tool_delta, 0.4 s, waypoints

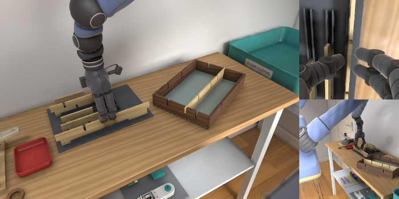R -173 501 585, 2 100 -3, 48 -4 -88, 14, tips 0 -19 177, 15 18 179, -15 17 178. Base. Camera 1425, -2 61 79, 100 4 0

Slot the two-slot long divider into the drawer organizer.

R499498515500500500500t500500500i500500500m500500500 B500500500
